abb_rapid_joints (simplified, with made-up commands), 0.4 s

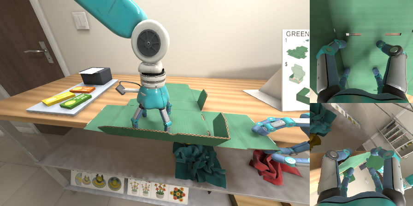R joints 30 69 -53 107 124 -45 -83, 378 -212 25, 2 83 -56, -7 56 82, 60, tips 0 -37 123, 37 0 123, 0 37 123, -37 0 123. L joints 99 29 -111 101 95 -52 -45, 397 72 15, 1 0 -100, 66 75 0, 91, tips 0 52 123, 53 0 123, 0 -52 123, -52 0 123. Torso joints 479. Base. Head 12 32. Camera 163 18 234, 83 18 -53, 21 -98 0
T_ROB_R: MoveAbsJ [30.2,68.7,-52.7,106.7,123.9,-44.8,-83.3], v10, fine, tool0;
T_ROB_R: g_MoveTo 60.1;
T_ROB_R: Set_thumb [0.0,-36.8,123.1];
T_ROB_R: Set_index [36.8,0.0,123.0];
T_ROB_R: Set_middle [0.0,36.7,122.9];
T_ROB_R: Set_ring [-36.6,0.0,123.2];
T_ROB_L: MoveAbsJ [99.0,29.2,-111.0,101.2,95.0,-52.2,-44.5], v10, fine, tool0;
T_ROB_L: g_MoveTo 90.6;
T_ROB_L: Set_thumb [0.0,52.2,123.4];
T_ROB_L: Set_index [52.5,0.0,122.7];
T_ROB_L: Set_middle [0.0,-51.9,123.0];
T_ROB_L: Set_ring [-52.2,0.0,123.0];
Set_torso [478.7];
Set_base [0.0,0.0,0.0];
Set_head [11.9,31.7];

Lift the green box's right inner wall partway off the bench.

T_ROB_R: MoveAbsJ [36.4,72.5,-50.5,114.1,123.0,-45.2,-71.4], v200, fine, tool0;
T_ROB_R: Set_thumb [0.0,-36.9,123.1];
T_ROB_R: Set_index [37.4,0.0,123.3];
T_ROB_R: Set_middle [0.0,36.4,123.0];
T_ROB_R: Set_ring [-36.4,0.0,123.2];
T_ROB_L: MoveAbsJ [98.4,28.6,-111.6,100.8,94.2,-51.7,-44.1], v10, fine, tool0;
T_ROB_L: g_MoveTo 89.6;
T_ROB_L: Set_thumb [0.0,52.1,123.5];
T_ROB_L: Set_index [45.5,0.0,123.7];
T_ROB_L: Set_middle [0.0,-51.3,122.8];
T_ROB_L: Set_ring [-48.1,0.0,123.4];
